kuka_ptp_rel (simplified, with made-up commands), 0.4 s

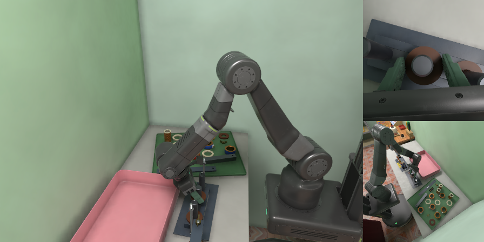R joints -22 47 90 1 73 2, 432 82 74, -47 -17 -87, -34 94 0, 57. Torso joints 431. Base. Camera 313 818 795, 21 -86 -48, -97 -22 -3

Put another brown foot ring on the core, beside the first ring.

PTP_REL {A1 0.03, A2 2.79, A3 0.30, A4 0.00, A5 -3.11, A6 -0.07}
GRIP(46.9)
